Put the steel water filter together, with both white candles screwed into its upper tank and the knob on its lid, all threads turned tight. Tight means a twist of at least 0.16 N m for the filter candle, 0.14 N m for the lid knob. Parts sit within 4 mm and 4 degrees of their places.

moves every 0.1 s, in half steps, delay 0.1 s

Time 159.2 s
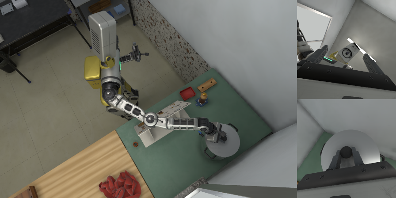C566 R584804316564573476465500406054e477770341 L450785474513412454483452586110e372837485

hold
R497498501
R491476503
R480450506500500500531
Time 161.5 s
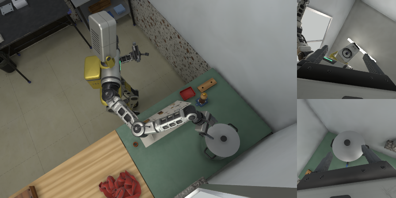C566 R564775323565572476465500406090e462761324 L450785474513412454483452586110e372837485

done
